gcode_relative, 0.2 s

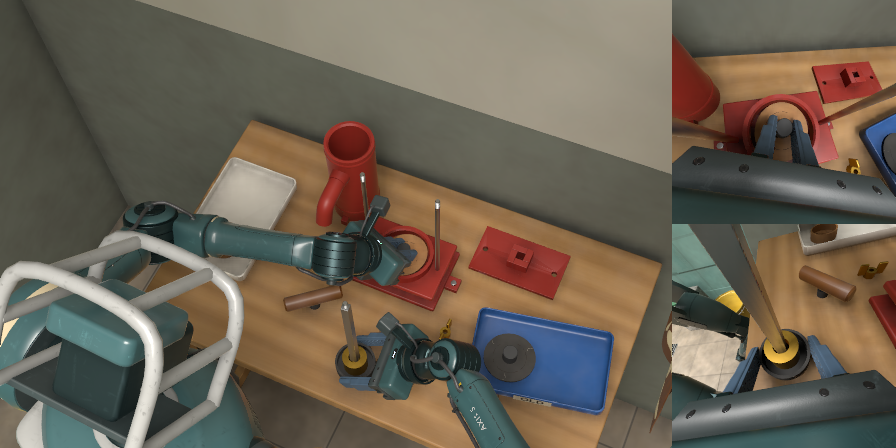R 352 -46 28, -20 76 -62, 97 26 0, 65. L 549 -7 63, 64 -14 -75, -22 -98 0, 20. Base. Camera -92 -484 1532, 36 35 -86, 58 -81 -9

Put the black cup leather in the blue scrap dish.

T1 G91 G1 X0.0 Y0.0 Z7.0 A0.0 B0.0 C0.0 S55.0
T2 G91 G1 X-0.3 Y0.5 Z0.6 A0.0 B0.0 C0.0 S0.1
